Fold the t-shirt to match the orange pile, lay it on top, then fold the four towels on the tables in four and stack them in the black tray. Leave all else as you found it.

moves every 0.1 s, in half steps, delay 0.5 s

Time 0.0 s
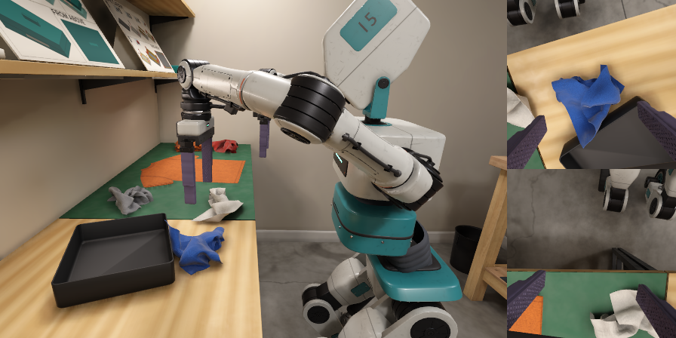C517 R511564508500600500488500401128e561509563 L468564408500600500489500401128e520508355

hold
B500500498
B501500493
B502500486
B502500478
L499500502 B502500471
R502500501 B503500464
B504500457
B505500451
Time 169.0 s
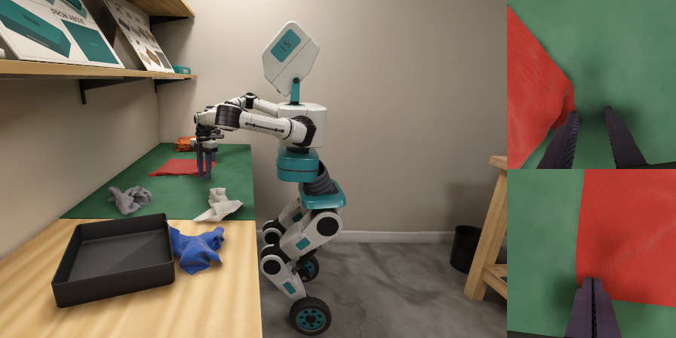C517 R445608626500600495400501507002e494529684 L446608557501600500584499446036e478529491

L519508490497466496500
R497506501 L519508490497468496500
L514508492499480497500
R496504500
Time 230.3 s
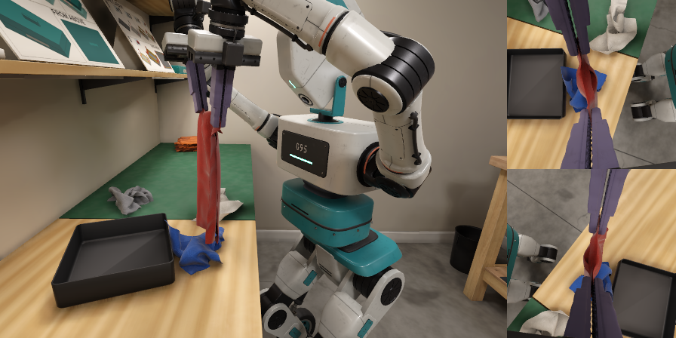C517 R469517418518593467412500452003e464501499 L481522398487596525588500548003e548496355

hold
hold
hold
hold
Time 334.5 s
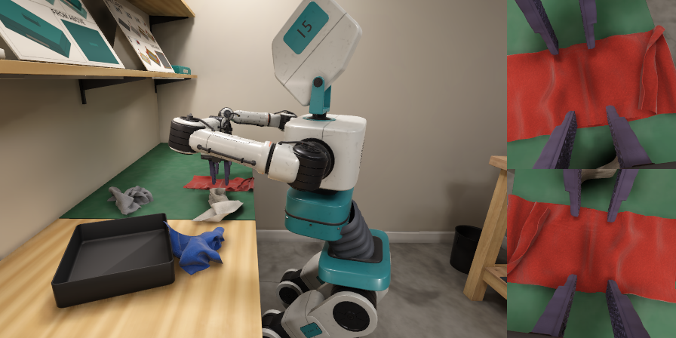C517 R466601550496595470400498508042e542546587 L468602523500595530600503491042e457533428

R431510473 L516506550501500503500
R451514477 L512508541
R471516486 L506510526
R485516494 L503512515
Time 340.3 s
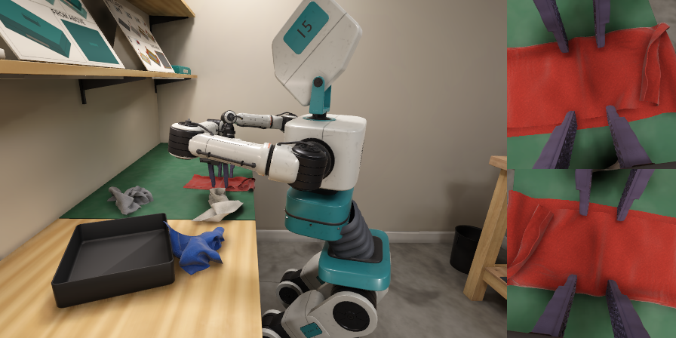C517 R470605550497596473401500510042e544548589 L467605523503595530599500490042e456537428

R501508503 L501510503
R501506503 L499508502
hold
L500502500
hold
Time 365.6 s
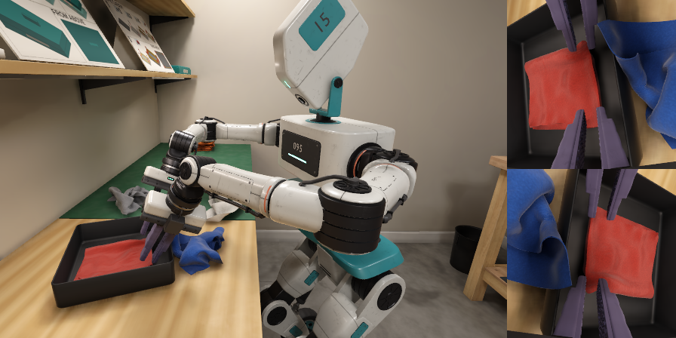C517 R430599417470586459416456469016e455546519 L439599391450586513584544532016e532542336

R507468508503496499500 L511470497497510498500
R508484507506492497500 L514484496493518496500
R510492506509488496500 L515494494492526493500
R514494503512486495503 L517496494491532492503
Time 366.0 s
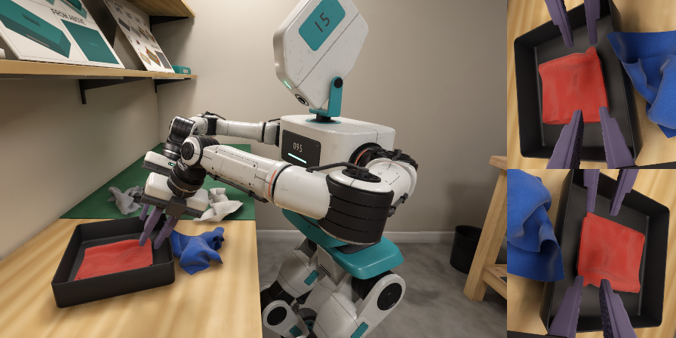C517 R430589418470586459416456469023e455542520 L441588391450586513584544532023e533537335

R519496504512484495500 L522496494491534492500
R521496503509484496500 L524496495489534491500
R525496505509484496500 L524496493489534491500
R528496504512484495500 L528496495489534491503
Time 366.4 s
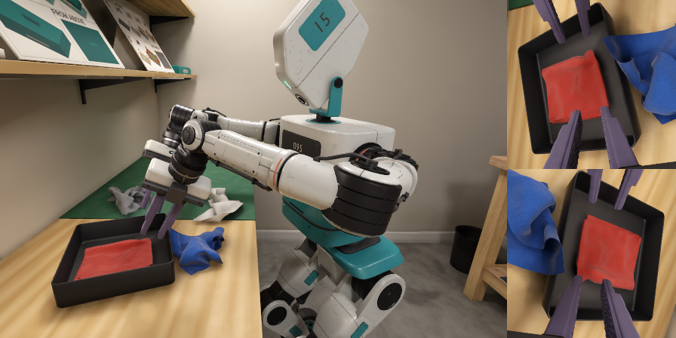C517 R432583420472587460417457465027e456538520 L443583390452587515587544525027e535534335

R533496502512486495500 L530496492491532492500
R537496503512486495504 L533498491491532492500
R540498502512484495500 L537498491489534491500
R541498500512484495505 L537498491489534491500
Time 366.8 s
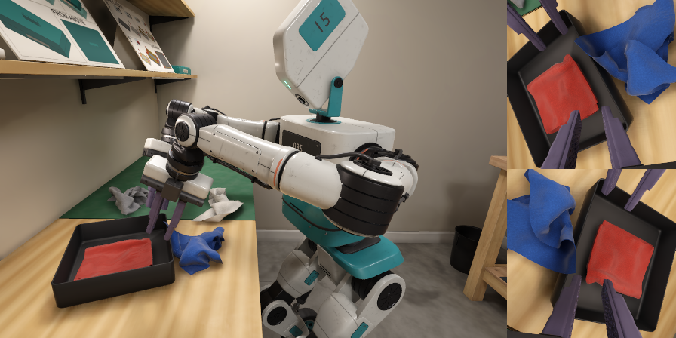C517 R436582420479591464420463452030e456536518 L448582389462590519592539499030e535534335

R543498501511486497500 L539498492489532491500e505488498
R546498500509486496500 L539498492491532492504
R548498500510486494500 L542498491491532492500
R549498498510486494503 L542500491491530491505
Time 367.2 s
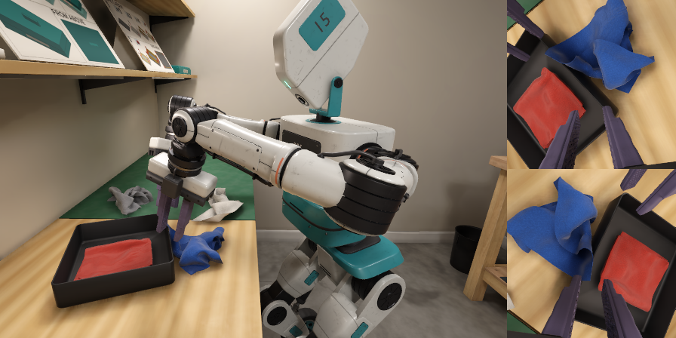C517 R444581421487595471426471439030e456534515 L455581387473594520590532470033e536533335

R552498497509486496500 L544500490491528492500
R551498499509486496500 L544500490491528492506
R551498499509486496500 L544498490491528492500
R549500498509488496500 L542498491491528492500
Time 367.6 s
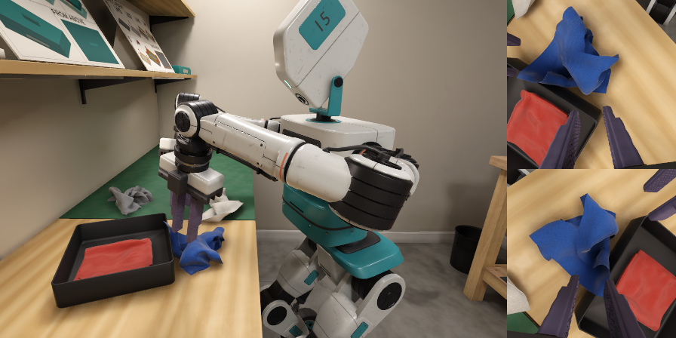C517 R452580421492597476432478430035e456532510 L463580385482597518582525449033e537532334

R550500496509488496500 L542500491492526493500
R550500496509488496503 L542500491492524493500
R548500497508490498500 L539500492492522493503
R545500498506492497500 L538500494494520494500
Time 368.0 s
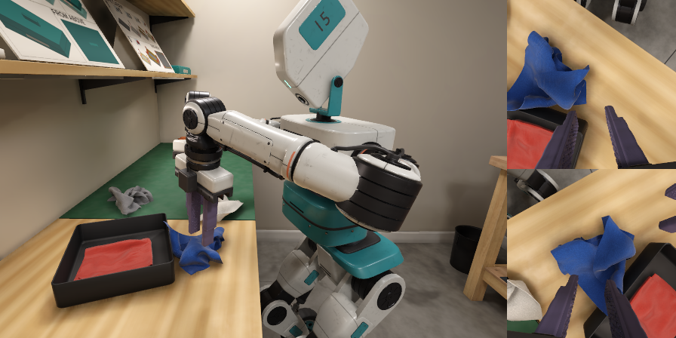C517 R463580421498599483439485422038e456531505 L472580383491599514570516430039e539531333

R543500497506492497500 L536500493494520494500
R540500497506492497500 L534500492494518494500
R536500497505492498500 L531500494496516495500
R531500497504492497500 L526500494496514495500
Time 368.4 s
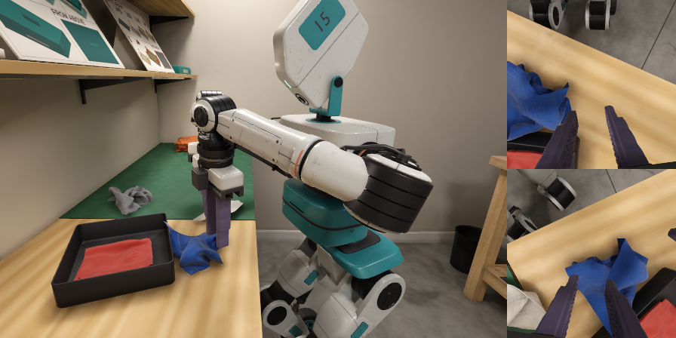C517 R476580420502600491447493415038e457529499 L483580381499600508553507416042e541531332

R519500499 L514500496
hold
R500500500 L500500500500500500500
hold
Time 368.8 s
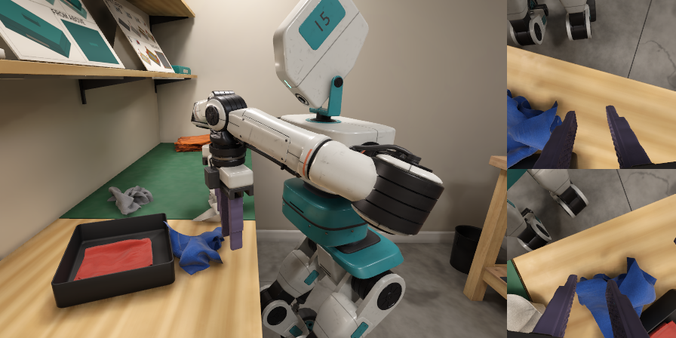C517 R485580420504600496452498412041e459528493 L490580379504600503541502409042e544531331

B500500499
B500500494
B500500484
B500500473
L499500502 B500500462
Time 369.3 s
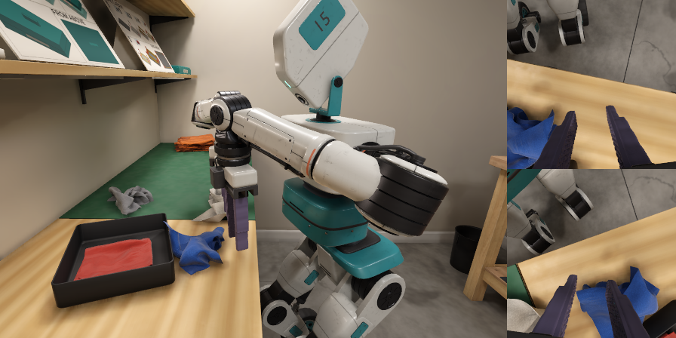C517 R488580419505600497455500411041e459528490 L493580379505600502536500407042e545531330

Le502492501 B500500452
R499500502 B500500443
L499500502 B500500436
B500500430
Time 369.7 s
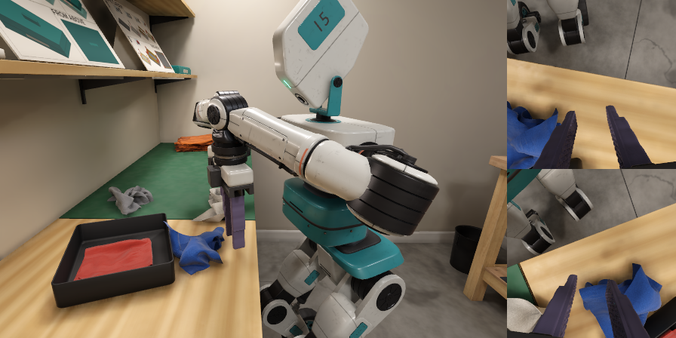C517 R487580422505600497452500412041e460528493 L490580381505600502533500406042e542531330

B500500426
B500500423
B500500422
B500500423
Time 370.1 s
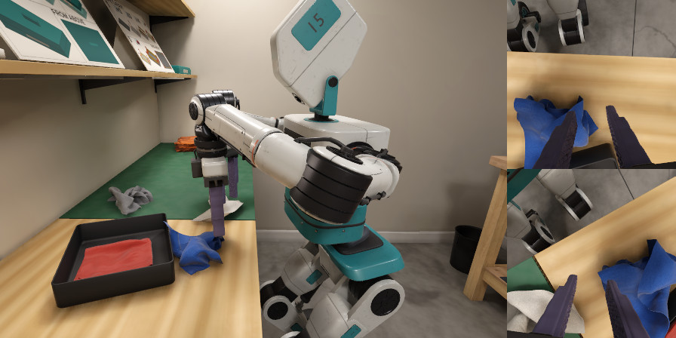C517 R483580432505600496441500419041e466528507 L481580392505600501521500402042e524530335

B500500426
B500500430
B500500436
B500500443
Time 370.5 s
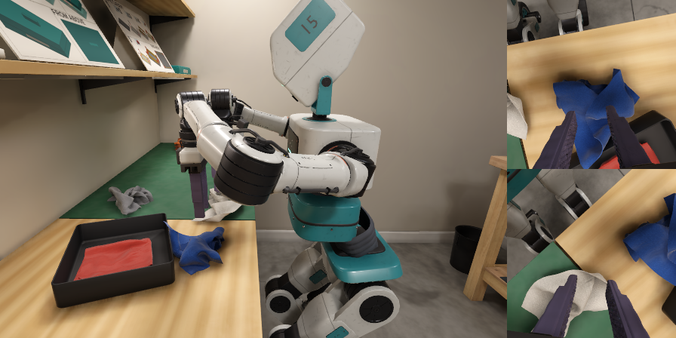C517 R479580454504600495423500437041e479528529 L467580416506600500495500400042e498530348

B500500451
B500500461
B500500472
B500500483
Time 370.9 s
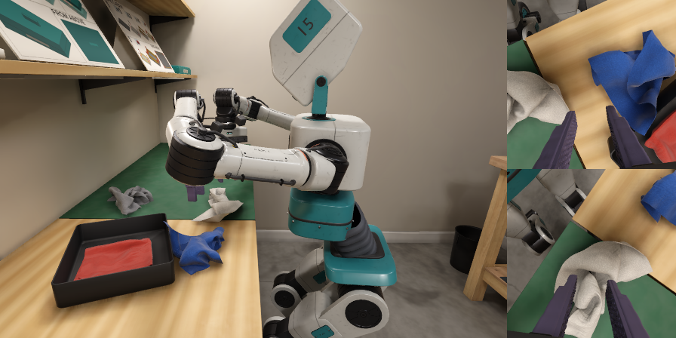C517 R479580472503600494412500453041e497528547 L460580436506600498476500403042e474530366

R499500497 L499500497
hold
hold
hold
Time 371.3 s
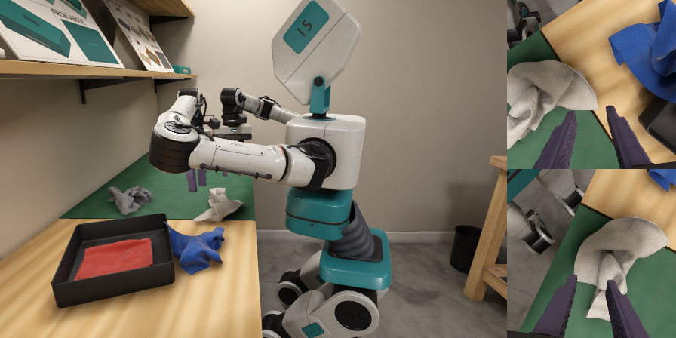C517 R483580486502600494405500468041e511528556 L458580454505600497460500408042e461530381

R500502500 L500502500
R502516501500498500500 L501516503
R504534505 L503534504
R504548509500496500500 L502546505500498500500
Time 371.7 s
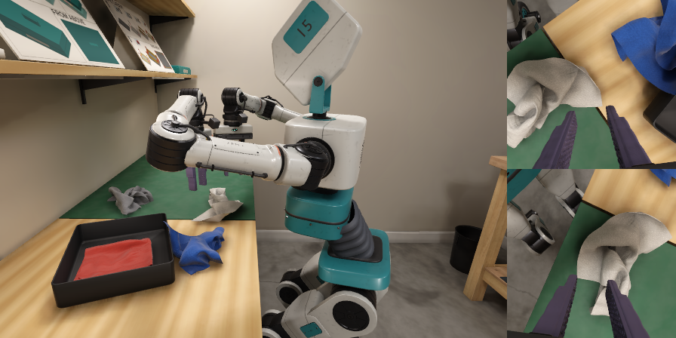C517 R483580487502600494405500470041e514528557 L458580455505600498459500409042e459530384

R505552507502496501497 L502550505
R504552505502496501500 L500552504
R503552504501496498500 L501552503
R499548502500496500500 L502548501
R497544501 L499542502502498501500
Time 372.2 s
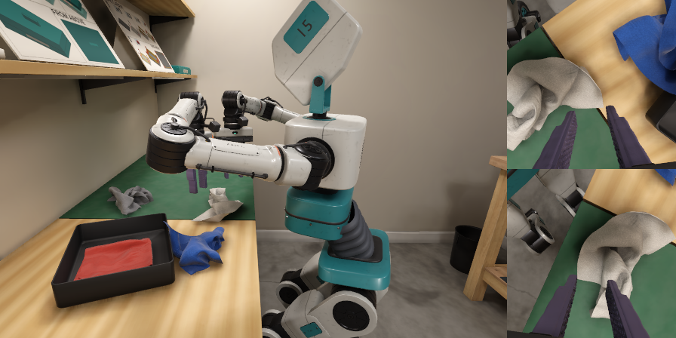C517 R484583487502600494405500469041e514530558 L458584456505600498458500409042e459531384

R498536499500500500500 L500536500
R498530499 L500530500500500500500
R497524498 L500522500
R497516498 L500516500
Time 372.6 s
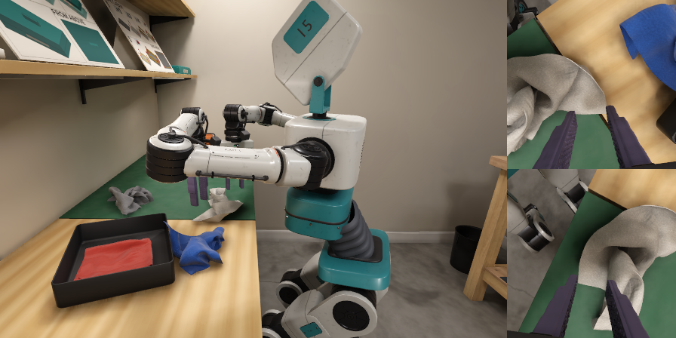C517 R484595489502600495406500466038e514536560 L458595457505600497459500409042e458537384

R497508498 L500510500
hold
hold
hold
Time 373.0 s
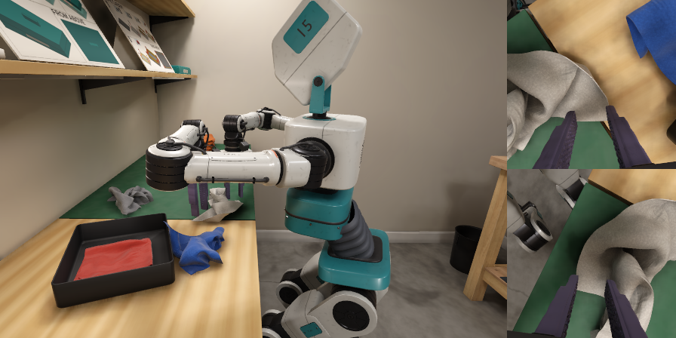C517 R484603489502600495406500465038e513540560 L458603457505600498460500408042e458540383

R499504502 L501504498
R499508502 L503508499e501494498
R501510503 L504510497e501498498
R501510503 L503508499e500504500
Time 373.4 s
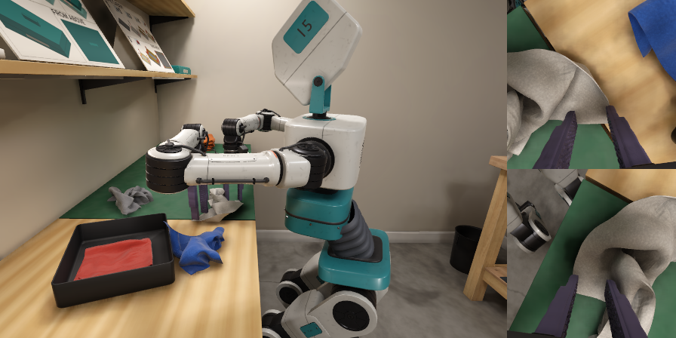C517 R483606488502600495406500465038e513541560 L458606457505600498460500408042e458542383

L503506499e500504500
Le500500500
R500502500
hold
hold
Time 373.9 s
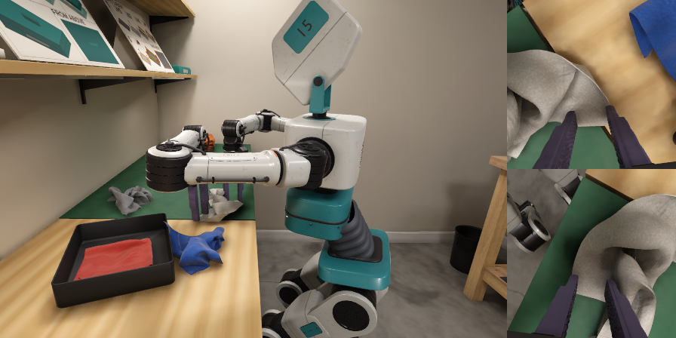C517 R483607489502600495406500465038e513542560 L459607457505600498460500408042e458541383

hold
R500504500 L500504500
L500508500
L500510500
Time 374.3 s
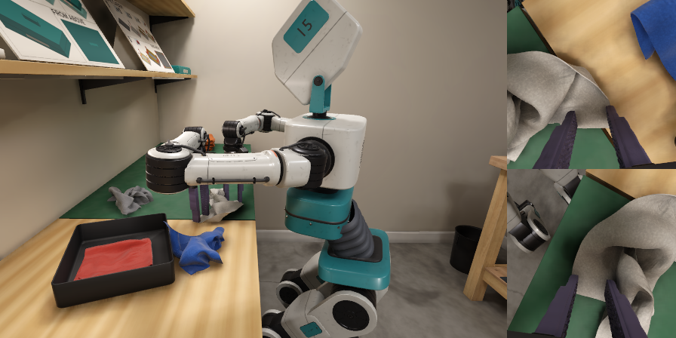C517 R483608489502600495406500465038e513542561 L459608457505600498460500408042e458542383

R500506500 L500510500
hold
R500506500501500498494 L500510500500500500493
L499508497
hold
L499508497498500499504
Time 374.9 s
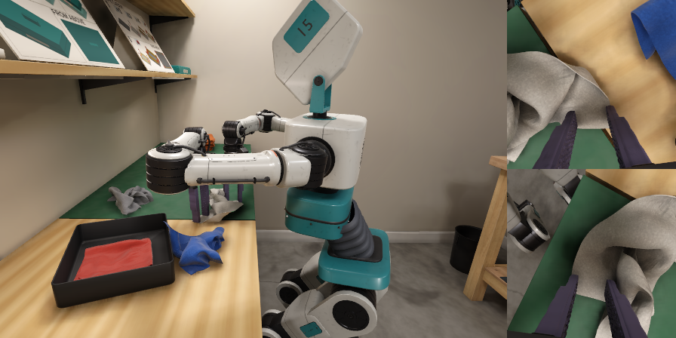C517 R483608489501600495406499465038e513542560 L459608457504600498460500408042e458542383

hold
R500504500
R500504500499500497497 L499508497498500499495
R500506500
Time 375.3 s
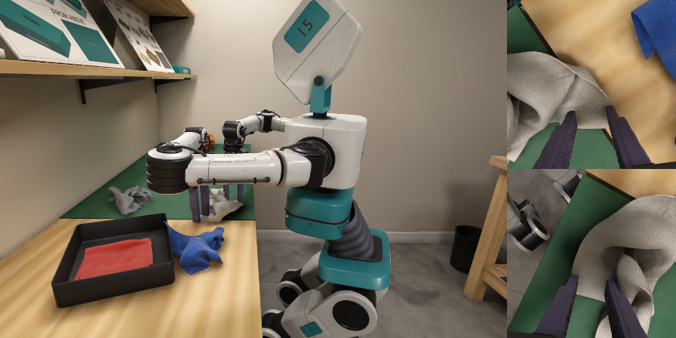C517 R483608489501600496406499465038e513542560 L459608457504600499460500408037e458542383

hold
hold
R500506500501500498495 L499508497498500499495
L498508495
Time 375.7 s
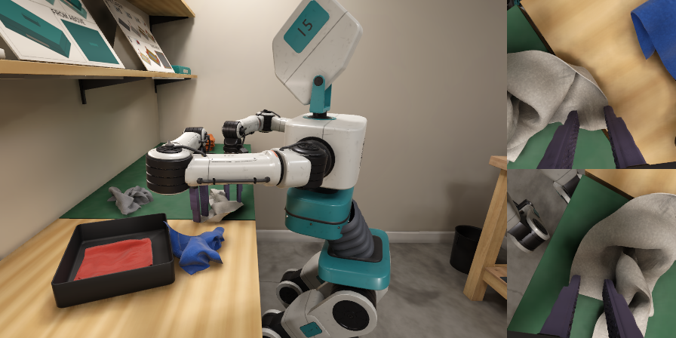C517 R483608489501600495406499465029e513542560 L459608457504600498460500408036e458542383

R500506500501500498496 L498510495498500499494
L498510495
R500506500501500498495 L498510495498500499494
hold
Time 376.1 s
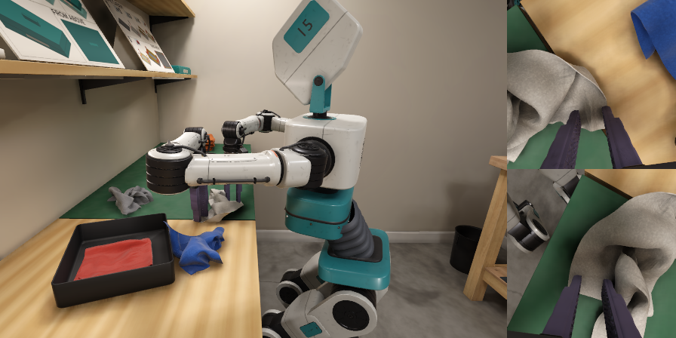C517 R483608489501600495406499465024e513542560 L459608457504600498460500408027e458542383

R498506499500500500496 L498510495498500499495
hold
R496506500498500499493 L498508495498498499494
R496506500498500499493 L498510492498498499494
